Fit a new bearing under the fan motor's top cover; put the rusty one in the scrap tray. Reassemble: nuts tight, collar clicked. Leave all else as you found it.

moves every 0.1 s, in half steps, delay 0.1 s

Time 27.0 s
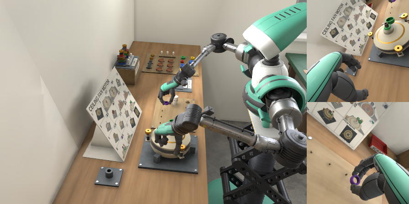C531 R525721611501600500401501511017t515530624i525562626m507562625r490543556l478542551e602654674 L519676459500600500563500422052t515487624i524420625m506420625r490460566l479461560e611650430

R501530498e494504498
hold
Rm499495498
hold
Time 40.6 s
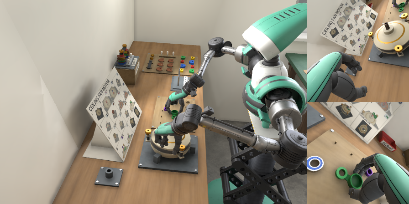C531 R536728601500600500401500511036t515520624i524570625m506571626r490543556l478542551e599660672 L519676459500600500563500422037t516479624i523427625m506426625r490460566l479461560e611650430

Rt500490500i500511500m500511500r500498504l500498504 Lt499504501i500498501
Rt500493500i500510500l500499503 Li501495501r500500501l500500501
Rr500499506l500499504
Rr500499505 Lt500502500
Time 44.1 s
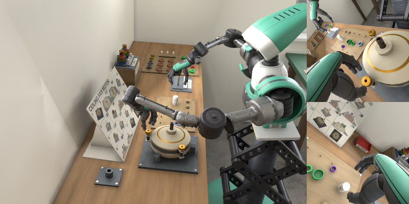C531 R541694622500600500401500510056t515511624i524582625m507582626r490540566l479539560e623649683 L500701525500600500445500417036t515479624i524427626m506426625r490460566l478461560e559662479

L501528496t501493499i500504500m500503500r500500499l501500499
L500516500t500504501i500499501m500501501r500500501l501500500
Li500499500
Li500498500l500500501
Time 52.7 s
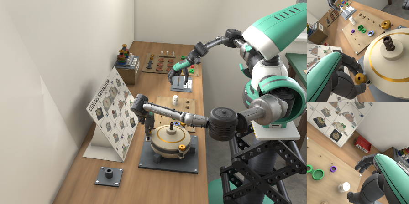C531 R541693622500600500401500510056t515511624i524582625m507582626r490540566l479539560e623649683 L500705524500600498489498401022t515473624i524436626m507435626r490460566l478461560e565652465

L501498498502398501500t502480494i499509497m499512495
L502500501502408501500t502482494r500500497l501499497
L500498500500414503500r500500497l501499497e526470475
L501498498500416503500
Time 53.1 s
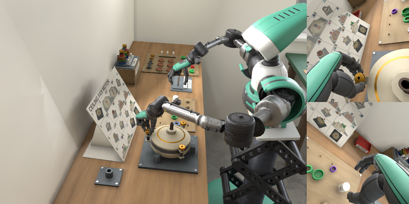C531 R541693622500600500401500510056t515511624i524582625m507582626r490540566l479539560e623650683 L500705524501600499558499419018t515470624i524437625m505435626r490460562l479461556e575648451

L503498500502418501500r500500497l500500498
L500498500502414501500
L500498500500406500500t502484495i498509497r500499497l500500498
L500498500499400502500
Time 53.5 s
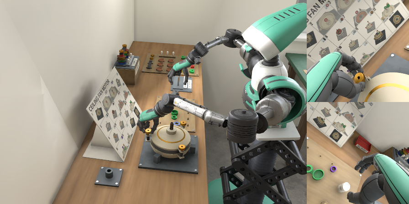C531 R541693622500600500401500510056t515511624i524582625m507582626r490540566l479539560e623649683 L500705524501600500595500468018t515469624i525437625m505435626r490460559l479460554e576643450

L500498500499394502500e455486556
L498496499500390500500r499499499l500499499
L498496499500388500500e449492583
L498496499499388502500
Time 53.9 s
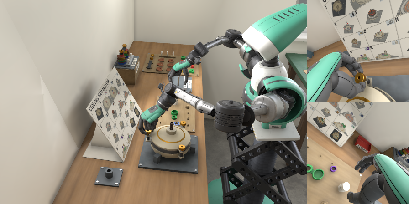C531 R541694622500600500401500510056t515511624i524582625m507582626r490540566l479539560e623650683 L500706524501600501589499545018t516470624i524437625m505436625r490459557l479460552e568641461

L498496499499390502500m501510496r500499499l500499499e457504595
L500496500500390500500
L500498500500390500500e473498595
L501498498498390499500e483476598
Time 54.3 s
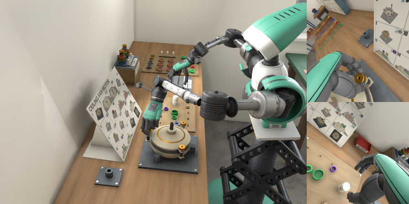C531 R541693622500600500401500510056t515511624i524582625m507582626r490540566l479539560e623649683 L500706524500600501527499596018t515470624i524437625m506436626r490458556l478458551e558642480

L501498498497390500500e491480594
L501496498499412502500t500482494r500499499e492498572
L501496498500454500500
Lt500485496i498507498m500509497
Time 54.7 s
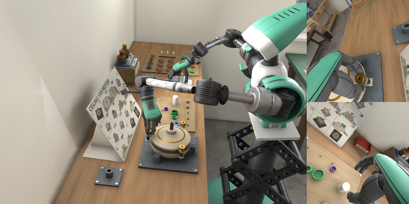C531 R541694622500600500401500510056t515511624i524582625m507582626r490540566l479539560e623649683 L500705524500600500459500591018t515470624i525437625m506436626r490457556l478458551e555640499

Lt501487496i498506498m500508497
Lt501484495i498507498m499509496
L503498500499506502500t501491498i499504499m500505498
L503496500500514500500t500499500i500501500m500501500
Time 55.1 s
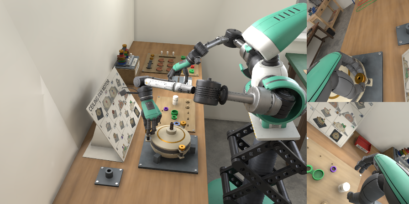C531 R541693622500600500401500510056t515511624i524582625m507582626r490540566l479539560e623649683 L500705524500600500457500590019t514471624i524437625m506436626r490457556l478458551e555640500

L503496500500528500500t500501500i500499500m501499500
L501498498500544500500t499501500i500499500m500498500
L501498498500564500500t499502500i500498500m500498500e511468459
L501500498500588500500t499502500i500497500m500497500
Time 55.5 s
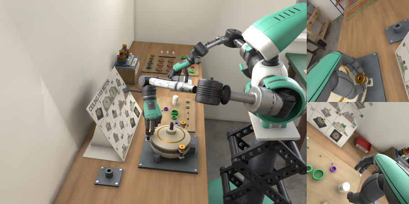C531 R541693622500600500401500510056t515511624i524582625m507582626r490540566l479539560e623649683 L500705524500600500482500598023t515473625i525436625m507434626r490457556l478458551e556638496

L503500497500608500500t499505500i500494500m500494500r500501502l500501501e522460424
L503498497501614498500t500505499m500495499r500502506l501502505
L503498497501614498500t500503499i499497500r500501504l500501504e536470413
L501502498498614499500t501500500r500503504l500501503
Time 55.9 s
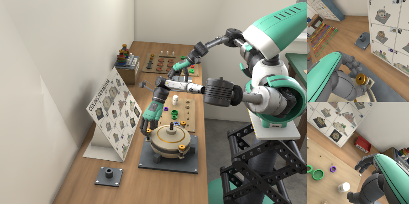C531 R541693622500600500401500510056t515511624i524582625m507582626r490540566l479539560e623649683 L500705524500600500557499582034t515478624i525430625m506429625r490459559l478460554e561630482

L502500501500614500500i499499500r500501505l500500502
L500498500501614498500e548530399
L500500497501610498500m500501500r500499503l501500502
L500500497501600498500r500500502
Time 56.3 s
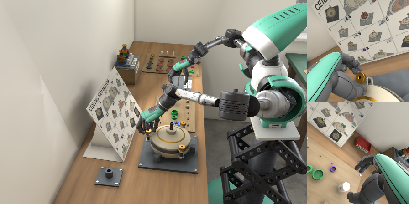C531 R541693622500600500401500510056t515511624i524582625m507582626r490540566l479539560e623649683 L500705524501600499599499510034t515478624i523429625m506428625r490460565l478460557e570631462

L500502497501590498500r500500501l500500502
L497500497501582498500l500500502e519518474
L496500499503578500500
L497500500503576500500
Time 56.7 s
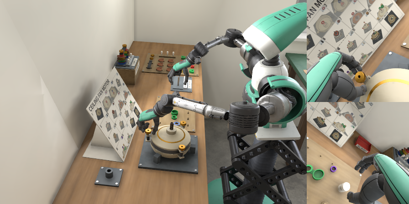C531 R541693622500600500401500510056t515511624i524582625m507582626r490540566l479539560e623649683 L500705524500600499585499447033t515477624i523429625m506429625r490460566l478460559e577636452

L499500502501578498500e487562500
L497498500501582498500e479578509
L498502499501586498500e471570525
L497500500500598500500
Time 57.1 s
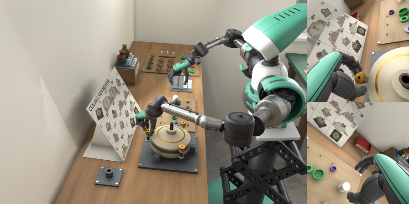C531 R541693622500600500401500510056t515511624i524582625m507582626r490540566l479539560e623650683 L500705523500600499541499409033t515477624i523429625m506429625r490460566l478460559e574647452

L499500502500610500500
L500498503501616498500
L500500503500608500500
L502500501500568500500e463494576
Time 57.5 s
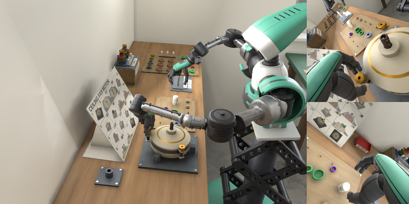C531 R541693622500600500401500510056t515511624i524582625m507582626r490540566l479539560e623649683 L500705524500600501463500407033t515477624i523429625m506429625r490460566l478460559e564655467

hold
L501496498497504500500
L501498498
Lt500497500i500503500m500502500
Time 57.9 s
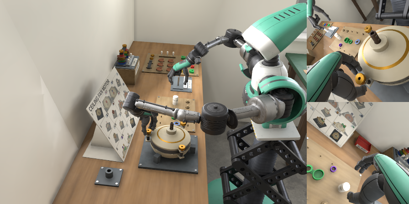C531 R541693622500600500401500510056t515511624i524582625m507582626r490540566l479539560e623649683 L500705524500600501445500417033t515477624i523429625m506429625r490460566l478460559e559654476

Lt500495500i500505500m500505500
L499500502499498502500t500495500
L500500500t500495500i500505500m500505500
L501500498500496500500t500496500i500505500m500505500
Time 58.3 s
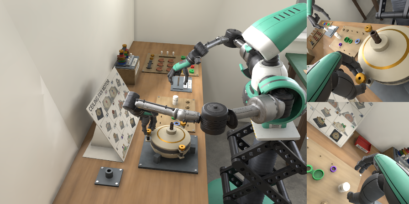C531 R541693622500600500401500510056t515511624i524582625m507582626r490540566l479539560e623649683 L499705524499600500446500416024t515473625i523433625m506434625r490460566l478460559e559654476

L501500498500494500500t500501500i500505500m500505500
L500500500500486500500t500497499i500501499m500501499
L501500498500450500500t501489497i499503499m500504498r500500498l501500499
L503500497500410500500t502481495i499506498m499507497r500500497l501500497
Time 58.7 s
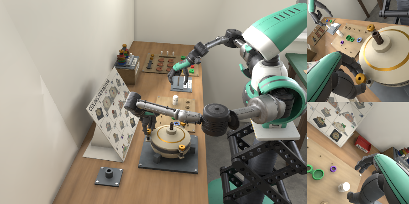C531 R541693622500600500401500510056t515511624i524582625m507582626r490540566l479539560e623649683 L500705524500600499454499411022t515473625i524436625m507436625r490460566l478460559e560654474

L504500498500392500500t502480494i499508498m499508497r500500497e560488401
L504500498502390501500t503481494i499509497m499509496r500500497l500500498
L504500501502398501500r500500497l500500498
L503500503502406501500t504483495r500500497l500500498
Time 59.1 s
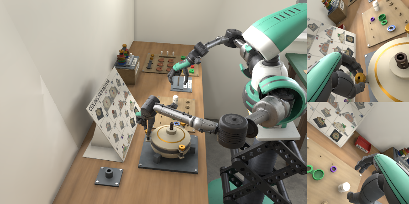C531 R541693622500600500401500510056t515511624i524582625m507582626r490540566l479539560e623649683 L500705523500600499529499404018t513469624i524436625m505435625r490460562l479460556e571652456

L502498501502412501500t505483495r500500497l501499498e527468473
L502498501499414502500r500499497l500499498
L502498501499414502500
L503498503499408502500i498510497r500499498l500500498e489502509
